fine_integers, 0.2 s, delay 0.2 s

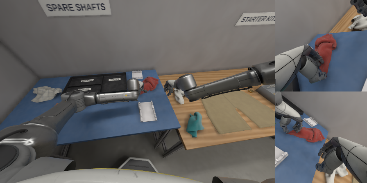R 622 -183 93, 0 0 -100, 98 21 0, 26, tips 15 30 134, 25 72 135, 7 72 135, -12 72 132. L 676 29 18, 8 -2 -100, -97 23 -8, 30, tips 15 -29 134, 25 -76 136, 7 -75 135, -11 -73 132. Base. Head 5 48. Camera 135 6 628, 66 6 -75, 9 -100 0
62226,-18255,9260,-19791,-24387,-54,2640,1511,2955,13413,2454,7210,13491,662,7221,13518,-1157,7198,13158,67579,2875,1803,-19211,24208,-978,2999,1507,-2917,13379,2483,-7608,13601,656,-7465,13541,-1136,-7308,13192,0,0,0,873,8382

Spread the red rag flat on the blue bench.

62254,-18241,9240,-19789,-24384,-54,2624,1542,2908,13423,2460,7239,13483,655,7220,13531,-1155,7204,13155,68170,2645,2023,-18158,24228,-2116,4997,1314,-1544,13377,2437,-8164,13539,656,-8226,13552,-1133,-8213,13121,-1,1,2,870,8381
